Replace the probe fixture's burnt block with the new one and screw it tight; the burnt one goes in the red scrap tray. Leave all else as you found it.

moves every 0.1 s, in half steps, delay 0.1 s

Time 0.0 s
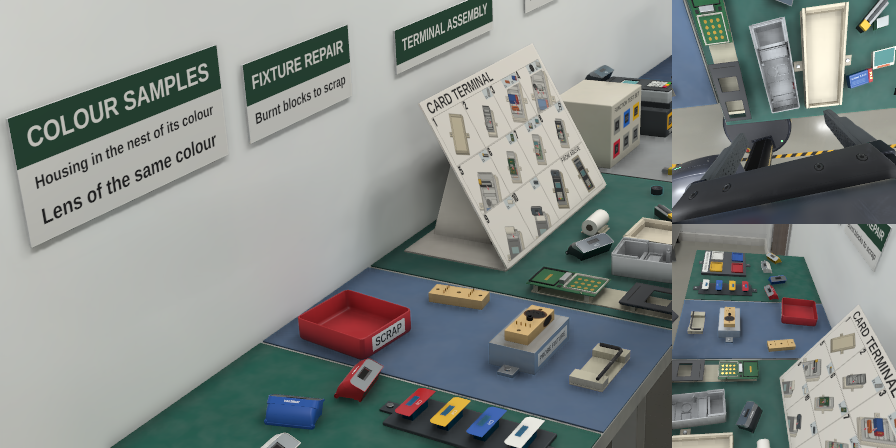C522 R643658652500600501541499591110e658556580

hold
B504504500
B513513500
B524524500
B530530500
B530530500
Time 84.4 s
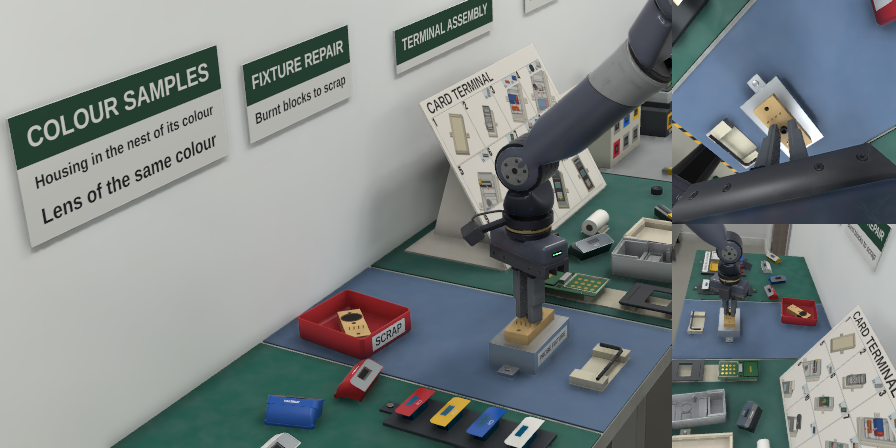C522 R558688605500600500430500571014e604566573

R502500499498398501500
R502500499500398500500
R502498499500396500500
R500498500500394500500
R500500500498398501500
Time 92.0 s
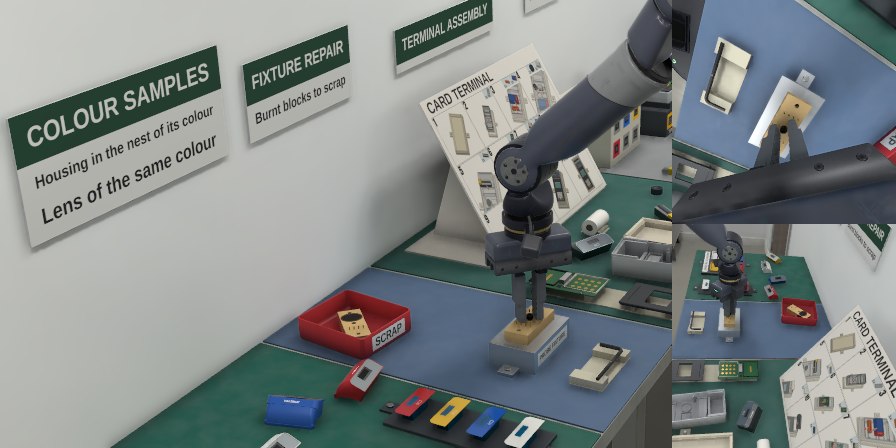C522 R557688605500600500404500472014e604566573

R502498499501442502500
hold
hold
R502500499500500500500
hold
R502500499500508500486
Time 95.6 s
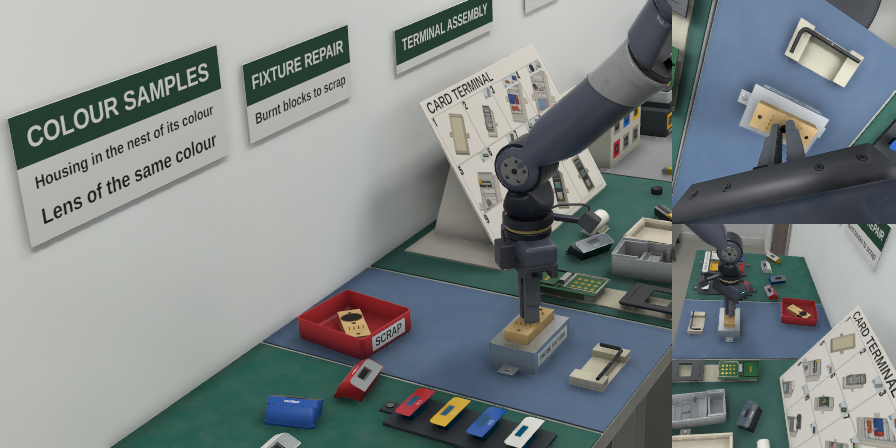C522 R558689605500600500496500400009e604567573

R500500500500560500500
R500500500500520500500
hold
hold
R500500500500456500510
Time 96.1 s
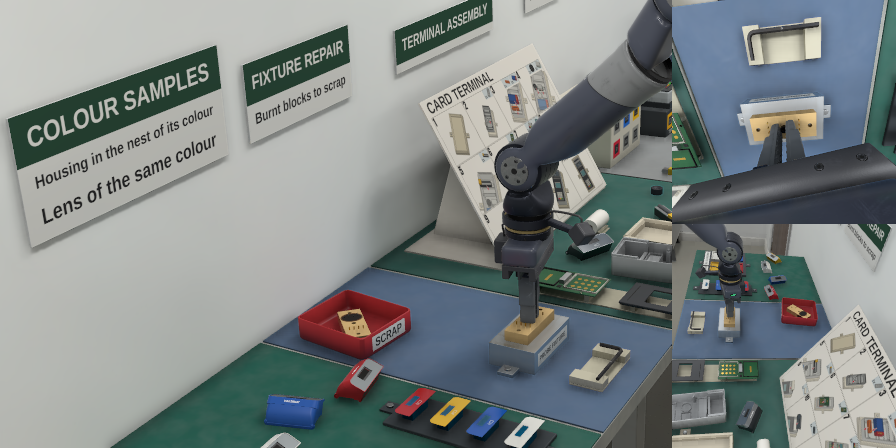C522 R558689605500600500460500408009e604567573

R500500500501412502505
R500500500501396502500
R502498499500398500500
R502498499500398500500
R502498499498396501500
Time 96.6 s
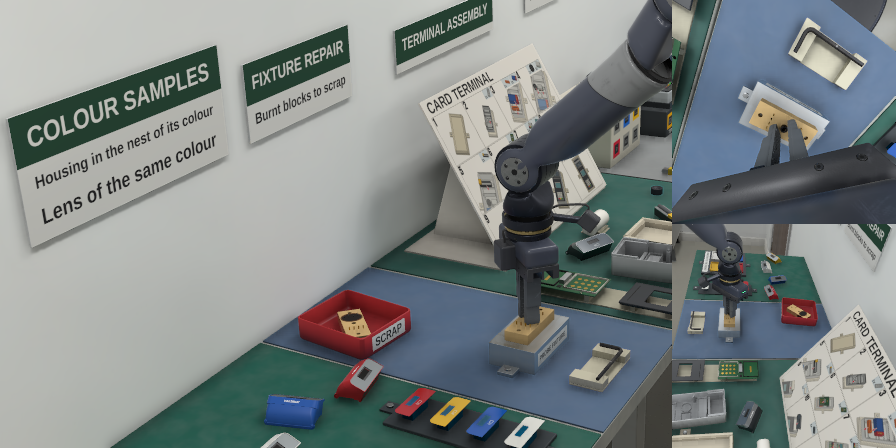C522 R557689605500600500539500408014e604566573

R502498499498396501500
R503498501500398500500
R503498501500398500500
R502500499498398501500
R500500500498396501500
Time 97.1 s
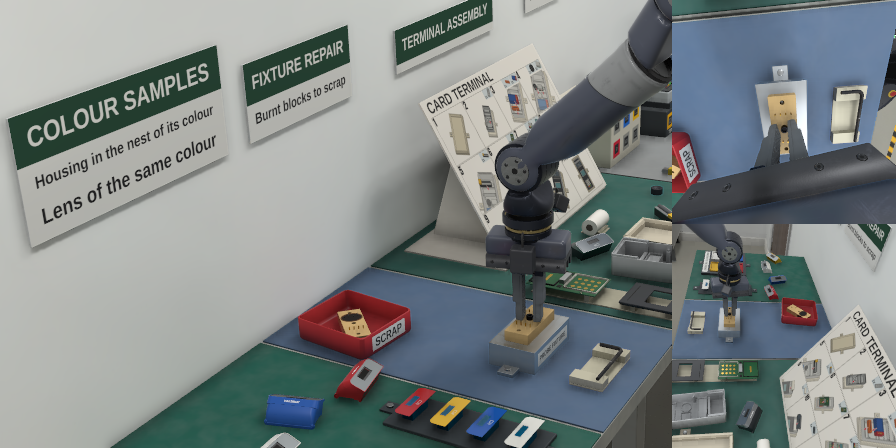C522 R558688605500600500598500481014e604566573

R500498500500396500500
R502498499500398500500
R502500499498400501500
R502500499498398501500
R500498500500398500500
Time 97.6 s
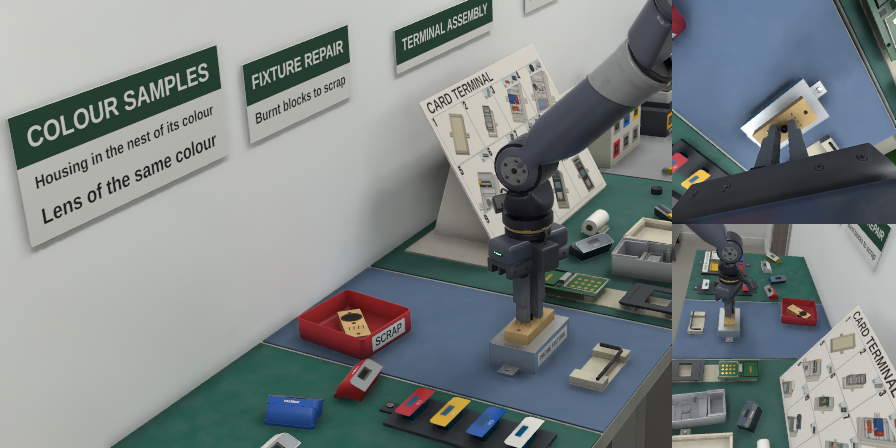C522 R558689605500600500571500571014e604566573

R500498500501398502500
R502500499499398503500
R503500501500398500500
R502498499500398500500
R502498499500396500500
